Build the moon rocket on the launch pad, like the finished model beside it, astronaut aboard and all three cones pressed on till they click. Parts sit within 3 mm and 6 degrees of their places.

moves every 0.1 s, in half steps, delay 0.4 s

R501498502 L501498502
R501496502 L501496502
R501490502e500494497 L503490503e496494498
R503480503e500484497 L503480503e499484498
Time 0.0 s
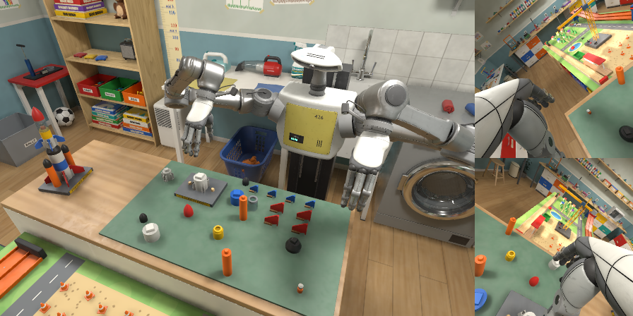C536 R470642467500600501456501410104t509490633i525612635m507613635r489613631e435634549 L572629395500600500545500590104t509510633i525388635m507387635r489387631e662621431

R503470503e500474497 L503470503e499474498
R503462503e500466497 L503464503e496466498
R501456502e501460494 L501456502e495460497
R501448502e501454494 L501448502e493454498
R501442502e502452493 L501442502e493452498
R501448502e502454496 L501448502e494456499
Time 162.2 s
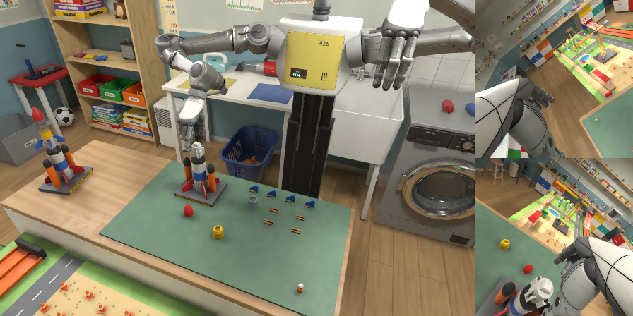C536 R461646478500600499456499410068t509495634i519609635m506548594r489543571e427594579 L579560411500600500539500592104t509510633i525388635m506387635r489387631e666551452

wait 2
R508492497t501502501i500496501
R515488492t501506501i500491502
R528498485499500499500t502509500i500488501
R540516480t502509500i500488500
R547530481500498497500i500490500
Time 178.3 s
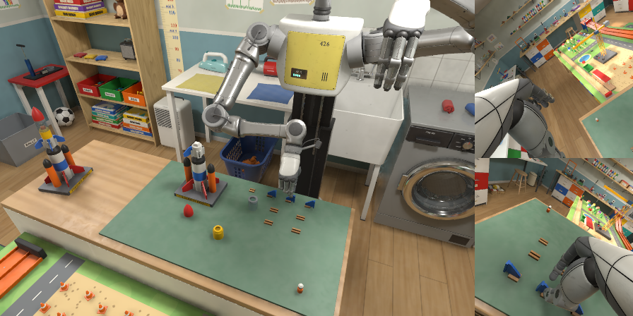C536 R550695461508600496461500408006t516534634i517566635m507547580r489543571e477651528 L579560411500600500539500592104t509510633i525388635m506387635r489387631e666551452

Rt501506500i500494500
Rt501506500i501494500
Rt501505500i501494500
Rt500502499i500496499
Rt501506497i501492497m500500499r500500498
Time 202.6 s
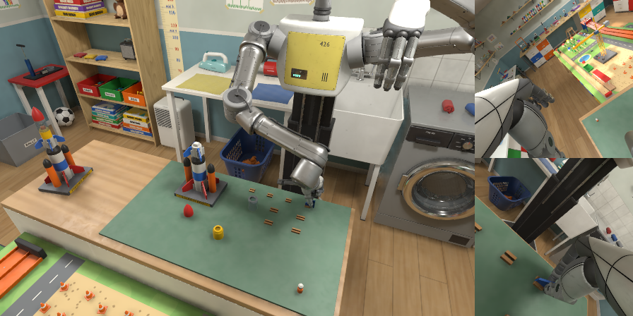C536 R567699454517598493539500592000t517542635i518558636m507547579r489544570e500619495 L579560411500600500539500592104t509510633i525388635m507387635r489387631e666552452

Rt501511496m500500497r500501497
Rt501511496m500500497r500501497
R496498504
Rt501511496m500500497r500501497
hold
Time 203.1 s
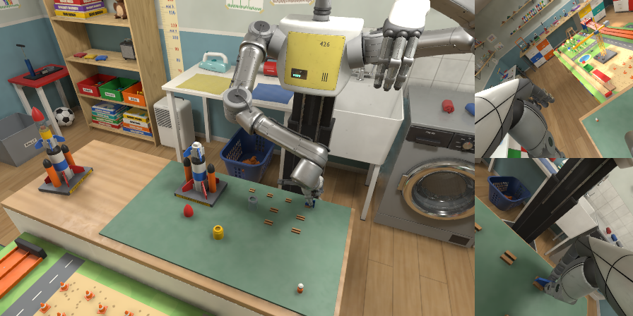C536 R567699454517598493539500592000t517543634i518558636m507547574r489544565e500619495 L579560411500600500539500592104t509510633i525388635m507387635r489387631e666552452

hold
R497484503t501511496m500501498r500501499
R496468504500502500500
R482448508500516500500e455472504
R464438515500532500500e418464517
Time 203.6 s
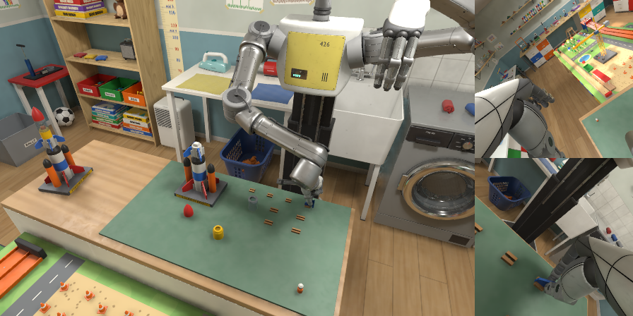C536 R567699454517598493539500592000t517542634i518558636m507547569r489545561e499619495 L579560411500600500539500592104t509510633i525388635m507387635r489387631e666552452

R441432522499548499500e387462534
R427438528500556497500e376466551
R419442531501560499500
R418446532501562499500
R418450530501562499500
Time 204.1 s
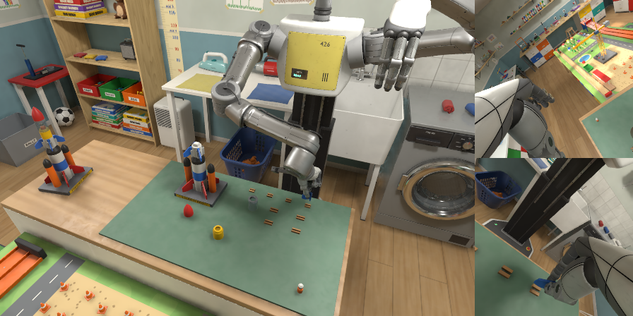C536 R562689456515598490552501585000t517542634i519557636m507548568r489546560e490614496 L579560411500600500539500592104t509510633i525388635m507387635r489387631e666552452

R418452530501562499500e401458583
R416452531501562499500
R416452531501562499500
R417452530501560499500
R419452531500560500500
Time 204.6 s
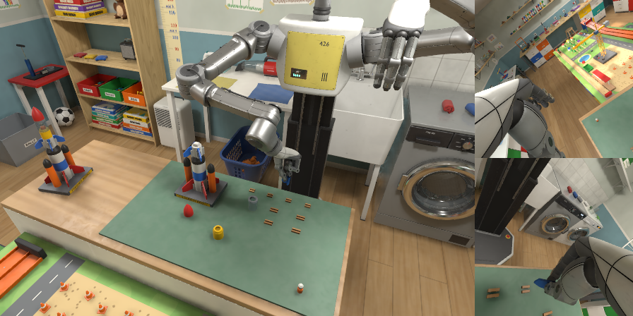C536 R541675462508598483589500546000t517542634i519557636m507548568r489546560e458604513 L579560411500600500539500592104t509510633i525388635m507387635r489387631e666552452

R419452531500562500500
R419452528500562500500
R419452528501562499500
R419452528501560499500
R419452528500560500500
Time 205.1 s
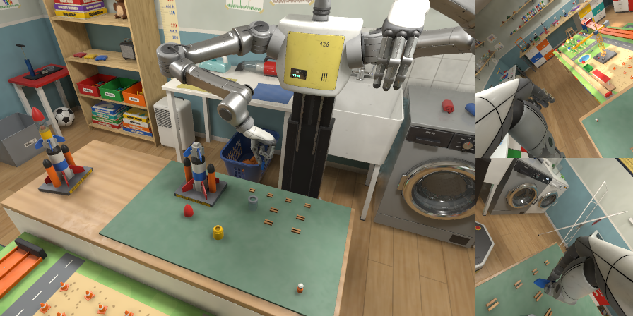C536 R520662469499598481600500493000t517542634i519557636m507548568r489546560e438592537 L579560411500600500539500592104t509510633i525388635m507387635r489387631e666552452

R419454525501562501500
R414456521501562501500
R409458516501562501500
R406468513501560501500
R410482511500556500500e500478547
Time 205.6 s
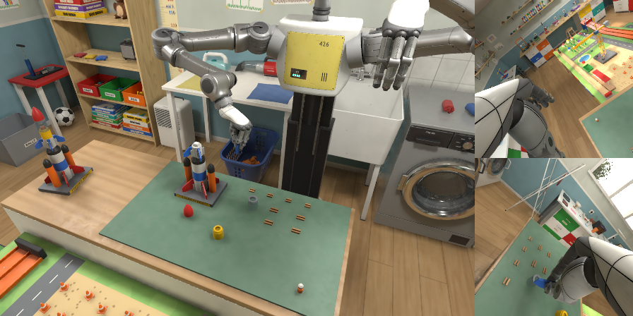C536 R498650476490598485581499442000t517542634i519557636m507548568r489546560e428585563 L579560411500600500539500592104t509510633i525388635m507387635r489387631e666552452

R435500513499538501500e498490537
R465514517
R488516513
hold
hold
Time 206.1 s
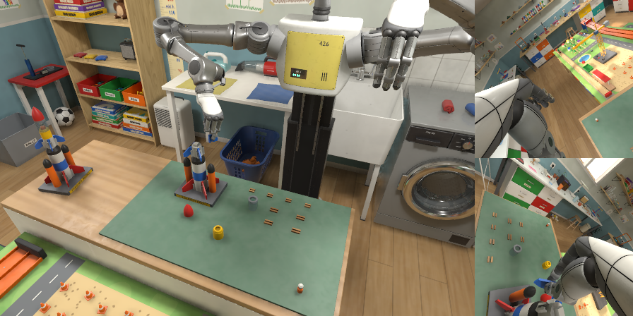C536 R474642480484598493542500409000t517542634i519557636m507548568r489546560e427578581 L579560411500600500539500592104t509510633i525388635m507387635r489387631e666552452

hold
hold
hold
R504498501
hold
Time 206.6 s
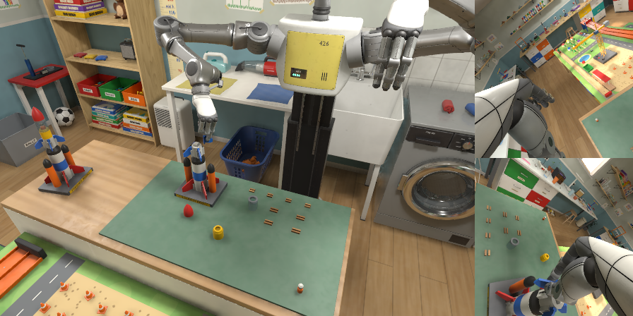C536 R471645482483598493539500408000t517542634i519557636m507548568r489546560e427578584 L579560411500600500539500592104t509510633i525388635m507387635r489387631e666552452

R504498501
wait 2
R497502500494504497500
R492504500489508495500
R489506500486508495500
R489506500486506495500
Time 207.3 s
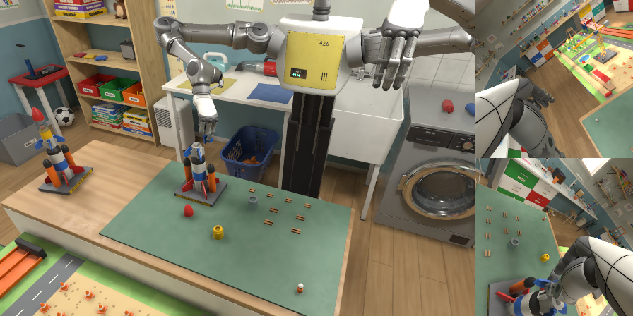C536 R472645482483598493539500408000t517542634i519557636m507548568r489546560e427578584 L579560411500600500539500592104t509510633i525388635m506387635r489387631e666552452

R493508502491504497500
R499508501
R503508500
R503508500
R501506501
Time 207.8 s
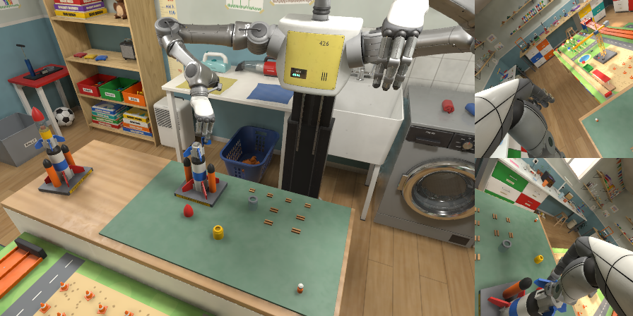C536 R469646481486598485534490406000t517542634i519557636m507548568r489546560e427581588 L579560411500600500539500592104t509510633i525388635m507387635r489387631e666552452

R500506503
R502514504
R503520503
R501520501497502500500
R501514501
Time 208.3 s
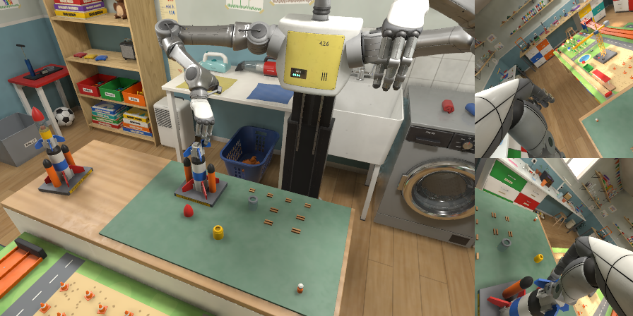C536 R469649481486598484534490406000t517542634i519557636m507548568r489546560e427583589 L579560411500600500539500592104t509510633i525388635m506387635r489387631e666552452

hold
R501502501
Rt503509498i501489496
Rt502505499i500493497
R501500501t502504499i500494498m500500502r500500502
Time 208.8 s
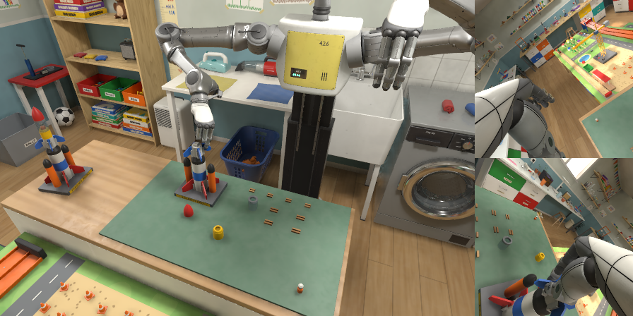C536 R469653481486598483533489406000t517543634i519558636m507548568r489546560e427586589 L579560411500600500539500592104t509510633i525388635m507387635r489387631e666552452

Rt503505498m500500503r500499503 Li499500500m500507500r500502500
R500500503500502500500t502505498m500499503 Li496500500m499528494r499521500
Rt502505499i501494498r500499502 Li493500500m499554474r499555485
R501498501t502505499m500500501 Li493500500m500554451r500562458
Rt502506499m500500501 Lm501532458r501542444
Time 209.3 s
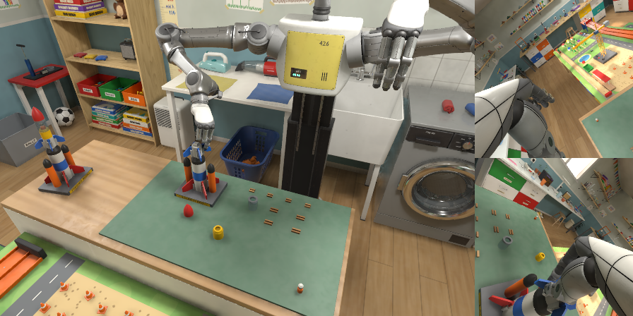C536 R469653481486598483533489406000t517542634i518558636m507548569r489546561e427587589 L579560411500600500539500592104t509510633i525388635m507388635r489387631e666552452

Rt502506498 Lm501510474r502514459
Rt502506498 Lm501501491
Rt502505498 Lm500500495r500500495
Lm500500498r500500498
hold
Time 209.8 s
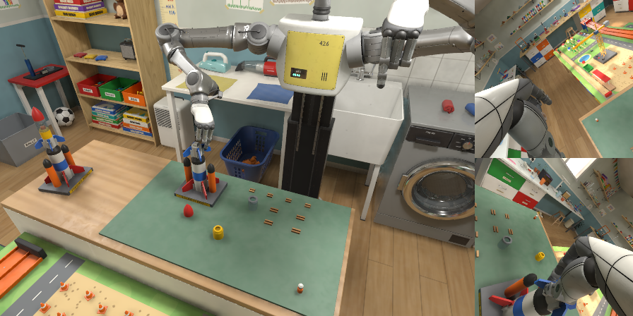C536 R469653481486598484532489406000t517542635i518558636m507548572r489545564e427587589 L579560411500600500539500592074t509510633i517388634m506452587r488457582e666552452

hold
hold
R503498503
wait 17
Rt501503499i501497499
Rt500501500i500499500
Rt500499500i500501500
hold
Rt500499500i500501500
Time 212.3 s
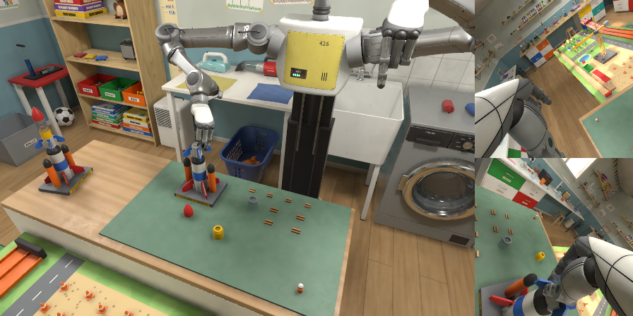C536 R469653481486598484532489406000t517541634i518558636m507547572r489545564e427587589 L579560411500600500539500592074t509510633i516388634m507453580r489457572e666552452

Rt500499500i500501500
Rt499495500i499506500
Rt499495500m500499503r500499504
Rm500498504r500499505
Rt500499500m500498504r500499505
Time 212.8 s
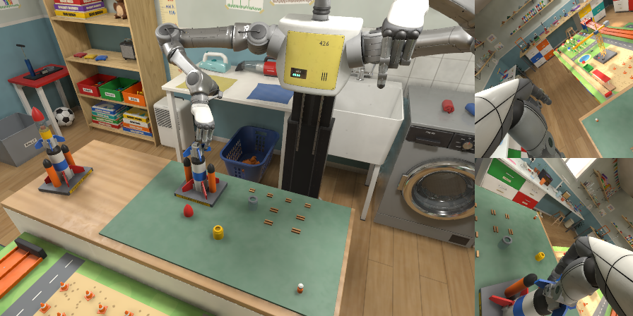C536 R469653481486598484532489406000t517540634i518559636m507548572r489545564e427587589 L579560411500600500539500592074t509510633i516388634m507453580r489457572e666552452

R503492503t500501500m500499503r500499504 L497506503t501495501i500508502
R509482505m500500502 L486520503500502500500t502491501i500512502
R514466508m500501502 L469542507500504500500t502489501i500513501
R520454508 L451564509500508500500t502490500i500511500
R502446510503498500500m499501502 L438580508499510501500t502491500i500509500
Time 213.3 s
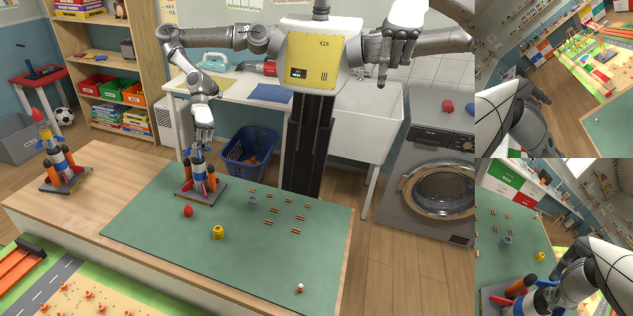C536 R469653481486598484532489406004t516535634i517565636m507546576r489544569e427587589 L579560411500600500539500592074t509510633i516388634m507453580r489457572e666552452

R468442514504496498500 L432588508500510500500t502491500i500509500
R434446521506494497500 L431588509500510500500t502490500i500510500
R412458524506492497500 L430588511499512501500t502490500i500503500
R402468526506490497500 L432590511499512501500t501498500i500503500e458548480
R399476526507492496500 L434590509500512503500t500498500i499502500
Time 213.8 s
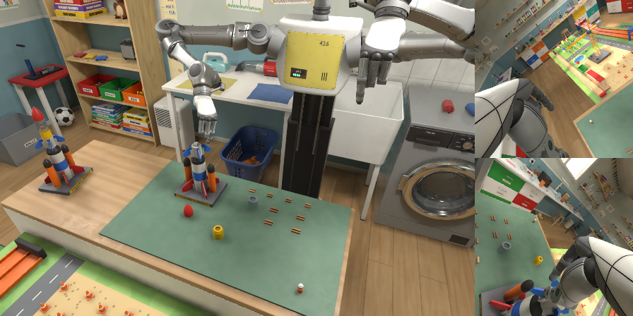C536 R471645483486598484532489406004t516536634i517565636m507546579r489543571e427581590 L569572412500600500543500590049t511495634i517406636m507453580r489457572e662557448

R399480526508492497500 L432590508501510501500t500499500i500503500
R402482526508492497500 L432590508500510500500
R402482526508492497500 L431590509499512501500t500502500
R402482526507492496500 L431590509499512501500t500495499i500507499m500500499r500500499
R403482527507490496500 L434588509499510501500t500500499i500500499m500501500r500500499
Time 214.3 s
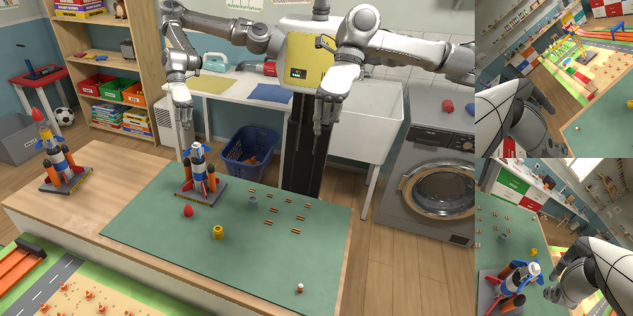C536 R449635488490599488539492408004t516536634i517565636m506547580r489543571e431565601 L551596414500600500552500585035t513485634i516415636m507453580r489457572e651569443

R405480526507490496500 L434588509499510501500t500499500i500501500m500501500r500499500e442556498
R403480527508492497500 L434590509500512503500t500500501i500497500m500500501r500500501e442552501
R402482526508492497500 L432590508500512503500
R403484524507492496500 L434590506499510501500t500499500
R400484525507492496500e487524441 L434590506499510501500
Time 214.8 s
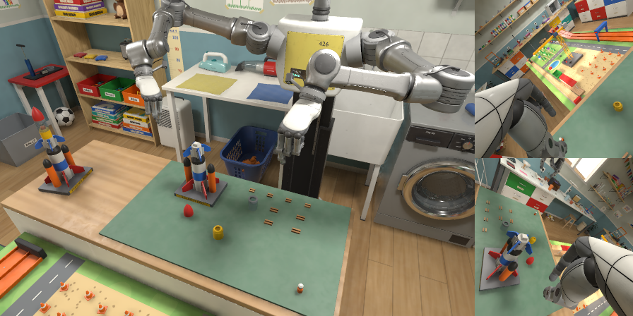C536 R423631495494600493545496411004t516536634i517565636m506547580r489543571e432562603 L532619416501600500560499580029t513482634i517420635m507453580r489457571e636584440

R410490523507494498500e487522435 L432590508499512501500
R429498521506496500500 L432588508499512501500
R455502516 L435586508499510501500
R482500508 L435588508500510503500
L435588508499510501500e426544532
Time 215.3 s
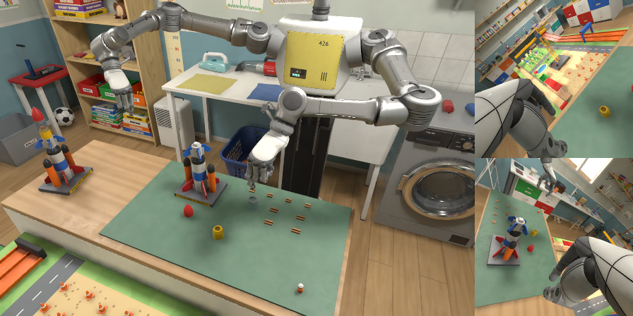C536 R397627501500600498552498414004t516536634i517565636m506547580r489543571e429566594 L514643418501600500568499574031t513482634i517417635m507453581r489457572e621597441

L435590508499510501500e423542538
L439590506499510501500e424544544
L445594506499510501500e427546549
L458584504497508503500e436542547
L476566502
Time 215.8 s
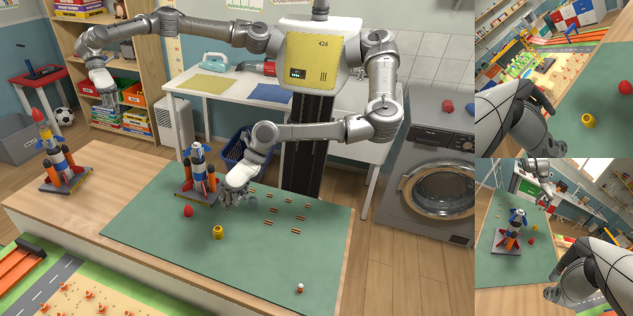C536 R386627504500600500553500415004t516536634i517565636m506547580r489543571e428569588 L496666420501600501575499566031t513482634i517417635m507453581r489457572e604610447

L493540499500502503500
R506496503 L501516499
L504502498499500501500
hold
hold
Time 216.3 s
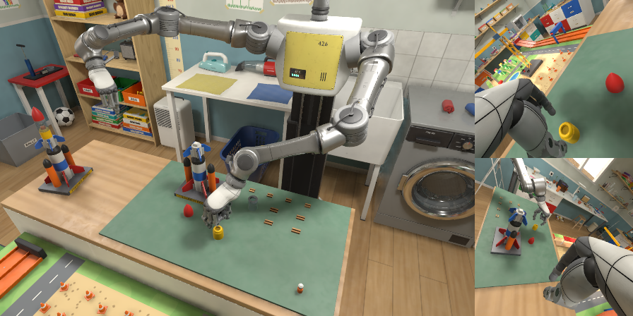C536 R386627504500600500553500415004t516536634i517565636m506547580r489543571e428569588 L482689421501600500580499560031t513482634i517417635m507453581r489457572e588620458

L504516504
L504534504
L504538504
L504528501t500499500i499501500
L504520501t501495500i500504500
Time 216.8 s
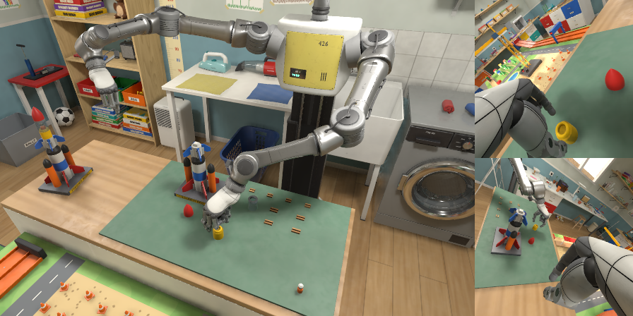C536 R386627504500600500553500415004t516536634i517565636m506547580r489543571e428569588 L482691420500600500580500560031t513482634i517417635m507453581r489457572e587621459

L504514501i500504500
Lt501496500i500504500
Lt501496500i500504500
Li500504500
Lt501496500i500504500
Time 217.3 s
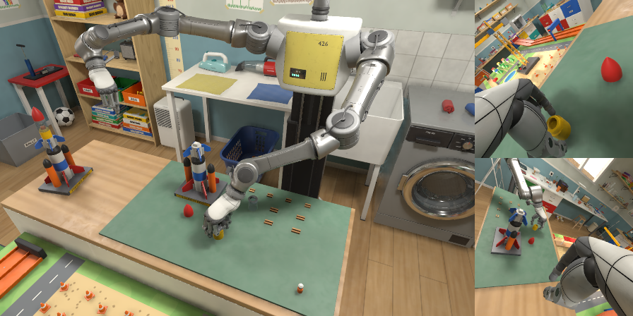C536 R386627504500600500553500415004t516536634i517565636m506547580r489543571e428569588 L482699421500600500580500560029t513481634i516418635m507453581r489457572e585626462

Lt501496500i500504500
Li500504500
Lt500498500i500503500m500500499r500500499
L503498503t500494499i500507499m500500498r500500498
Lt500489497i501511497m500500496r500500497
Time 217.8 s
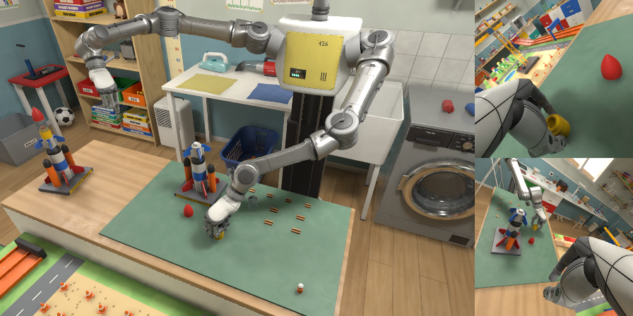C536 R386627504500600500553500415004t516536634i517565636m506547580r489543571e428569588 L482700421500600500580500560019t515474634i516424635m507453581r489457572e585626463

Lt500489497r500500497
Lt501487497i502512497m500500497r500500497
Lt501487498m500500497r500500497
L506496503t501488498m500500497r500500497
L507494504t501488497m500500497r500500497
L506494505t501488497m500500497r500499497
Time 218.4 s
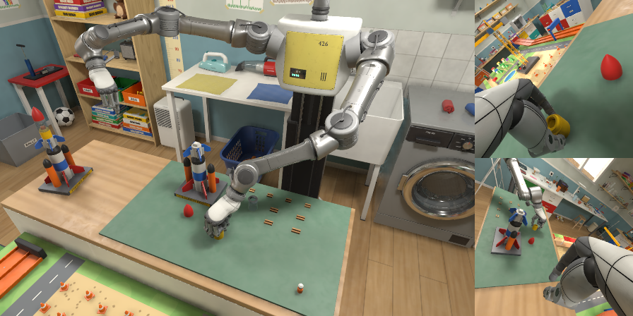C536 R386627504500600500553500415004t516536634i517565636m506547580r489543571e428569588 L482700421500600500580500560017t515473634i516426635m507453577r489457569e585626463

L504496504t501488497m500500497r500499497
Lt501488497m500500497r500499497
Lt501488497m500499497r500499498
L503494503t501488497r500499499
L503482503t501488497m500499498r500498499
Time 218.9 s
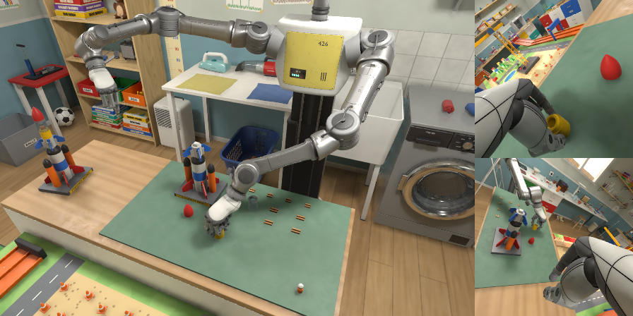C536 R386627504500600500553500415004t516536634i517565636m506547580r489543571e428569588 L483700421500600500580500560017t515472634i517426635m507453572r489456564e586627462

L504466504499500501500t501488497
L503444514492500506500t501488497
L501428528483500512500t501488498e535490475
L497416544478500518500t501488498
L496412554472500521500t501488497
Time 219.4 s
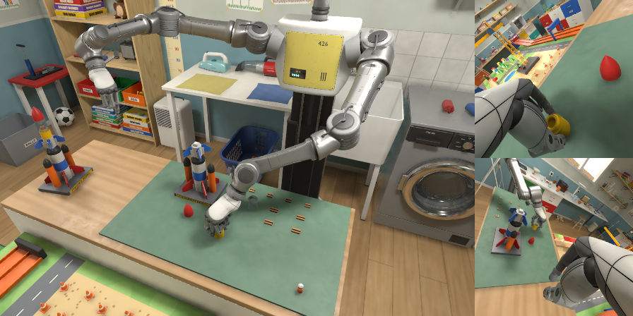C536 R386627504500600500553500415004t516536634i517565636m506547580r489543571e428569588 L483699421500600500580500560017t515472634i517426635m507452568r489454561e586626462

L492414561471500522500t501488497
L492416564471500522500t501488497
L491420565471500522500t501488497e504514507
L491420565470500521500t501488497e496510507
L491420565470500521500t501488497e488510510
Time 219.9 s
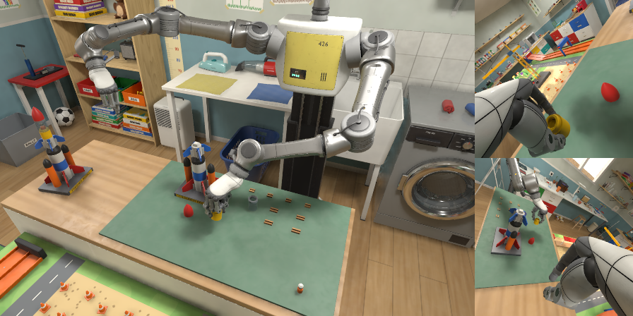C536 R386627504500600500553500415004t516536634i517565636m506547580r489543571e428569588 L481681428489598485579518559018t515473634i517426635m507452567r489453560e596625456

L490420567470500524500t501488497e482510513
L489420567470500524500t501488497
L489426564472500521500t501488497
L490438554481500512500t501488498
L492454544489502506500t501488498
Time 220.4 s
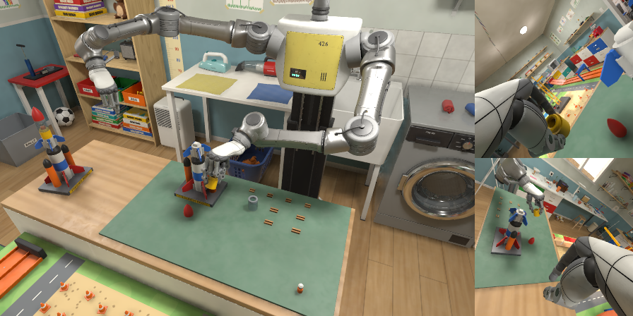C536 R386627504500600500553500415004t516536634i517565636m506547580r489543571e428569588 L478660443471587460572547551017t515472634i517426635m507452567r489453560e598629457

L497476524t501488497
L502492510499500501500t501488497
Lt501488497
Lt501488497
Lt501488497
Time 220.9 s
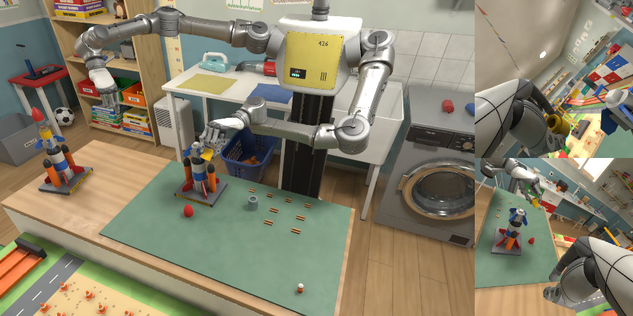C536 R386627504500600500553500415004t516536634i517565636m506547580r489543571e428569588 L474642456460573444564566539018t515473634i517426635m507452567r489453560e593630460

Lt501488497
L497494509503502497500t501488497
L491488522507506490500t501488497e477476498
L483482530515510481500t501488498
L480480533523514472500t501488498
L479480535527516468500t501488497
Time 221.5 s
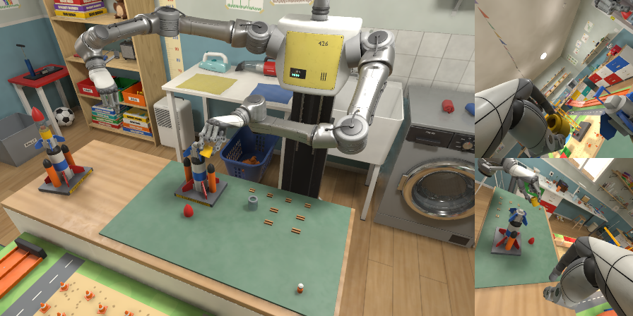C536 R386627504500600500553500415004t516536634i517565636m506547580r489543571e428569588 L474642458459572444564566539017t515472634i517426635m507452567r489453560e593630461

L479480535529518467500t501488497
L477482533530518468500t501488497e458438499
L477484533532518469500t501488497
L479488535533516471500t501488497
L479496535534514469500t501488497
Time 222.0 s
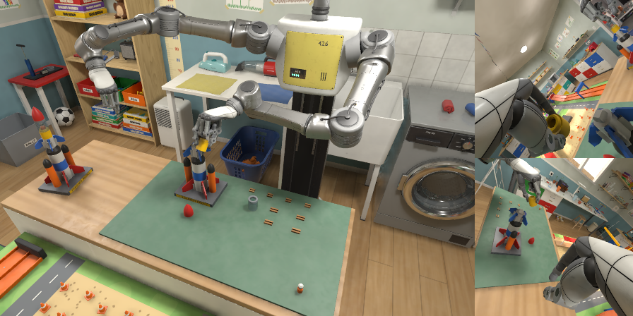C536 R386627504500600500553500415004t516536634i517565636m506547580r489543571e428569588 L470639465469586459578547541018t515473634i517426635m507452567r489453560e586622460

L481506532530512474500t501488497
L485516525523510481500t501488497
L493518516514506491500t501488498
L500508506506502497500t501488498
L504500501t501488497
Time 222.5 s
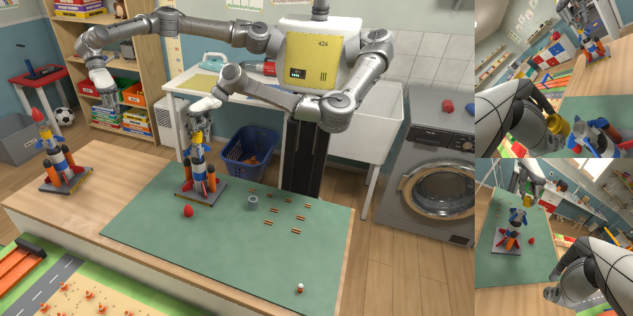C536 R386627504500600500553500415004t516536634i517565636m506547580r489543571e428569588 L464637474492599488592512536017t515472634i517426635m507452567r489453560e575608461

Lt501488497
Lt501488497
L501500501
L503506500501502501500
L503508500
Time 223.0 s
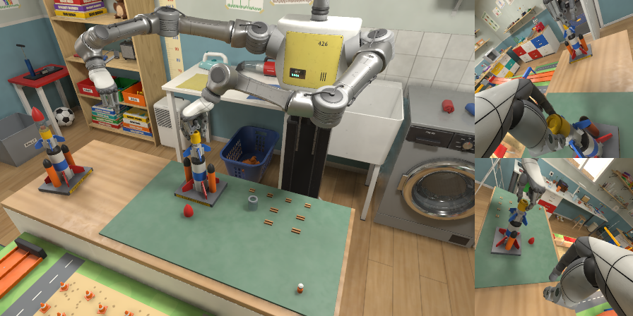C536 R386627504500600500553500415004t516536634i517565636m506547580r489543571e428569588 L462640478501600500595499532018t515472634i517426635m507452567r489453560e571606464

L506508500
L504508501
L504508501
L503508503
L504510501499502499500
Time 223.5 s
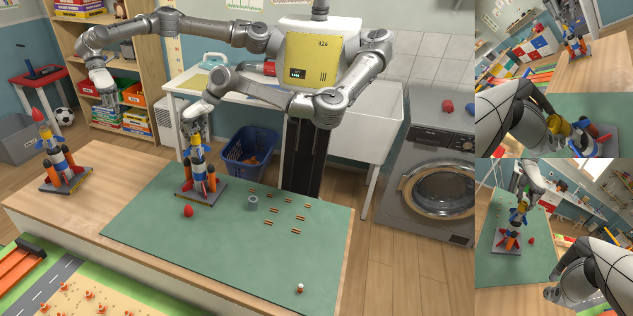C536 R386627504500600500553500415004t516536634i517565636m506547580r489543571e428569588 L462642478500600501595500532017t515472634i517426635m507452567r489453560e572607464

L504508501
L504502501499502501500
hold
hold
Lt501488498i501511498
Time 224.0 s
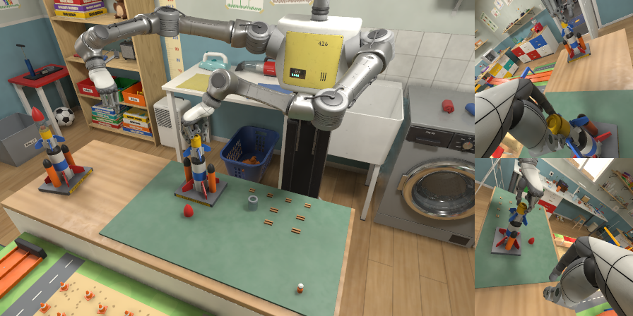C536 R386627504500600500553500415004t516536634i517565636m506547580r489543571e428569588 L462645478501600500595499531017t515472634i517426635m507452567r489453560e572609464

Lt500494499i500505499
Lt500501500i500501500
Li501500500
Lt500501500i501499500
Li500499500
Lt500501500i500499500
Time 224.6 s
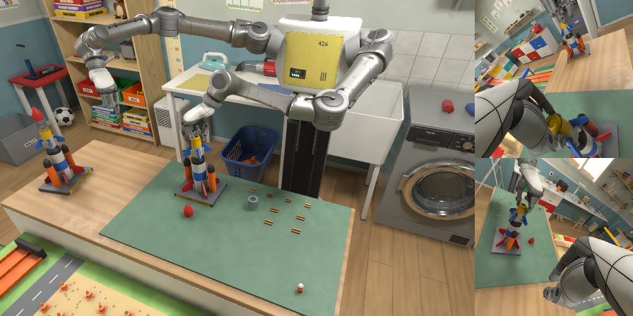C536 R386627504500600500553500415004t516536634i517565636m506547580r489543571e428569588 L462645478500600500595500530018t515472634i517425635m507452567r489453560e572609464

Lt499506500i500495500m500500501r500501501
Lm500501506r500502505
Li499496500m500500507r500503507
Lm500500506r500502507
Lm500500506r500501506
Lm500501505
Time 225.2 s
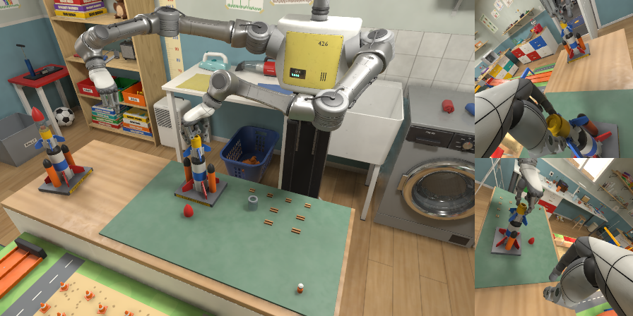C536 R386627504500600500553500415004t516536634i517565636m506547580r489543571e428569588 L462645478500600500595500530025t514477634i517421636m507452568r489454561e572609464

L503492503m500501504
L503482503r500500501
L504474501m500500501
L504468501t500499500i500501500
L510454493500498500500t501496500i500504500
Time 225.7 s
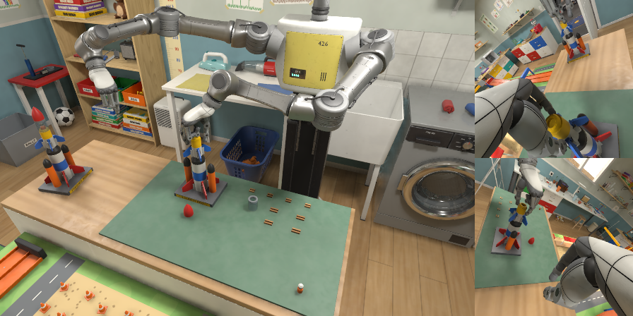C536 R386627504500600500553500415004t516536634i517565636m506547580r489543571e428569588 L462645478500600500595500530028t513480634i516418636m507453579r489457571e572609464

L518436481500494500500t501495500i500505500e502458486
L537446458500492500500t501495500i500506500
L559476432500488500500t501495500i500506500
L568510416501486499500t501496500
L571532413501486499500t500496499i500505499
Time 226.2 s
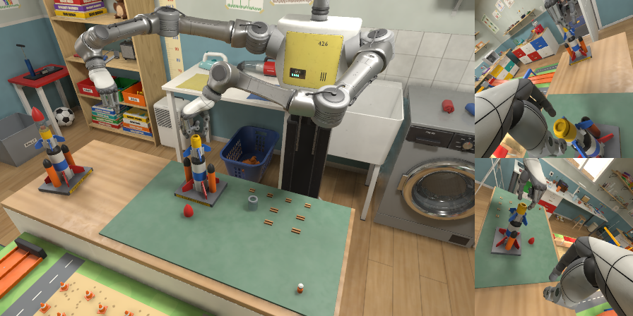C536 R386627504500600500553500415004t516536634i517565636m506547580r489543571e428569588 L463637477500600500595500531025t514478634i516421636m507453580r489457571e572606463

L568542416500488500500t501492498i501509498m500500497r500500497
L568546418500488500500t500499500i500501500m500500501r499500500
L567544420500486500500t500502501i500497501m500500501r500500501
L567544420500486500500i499495501e560524482
L567544417499486499500e559516484
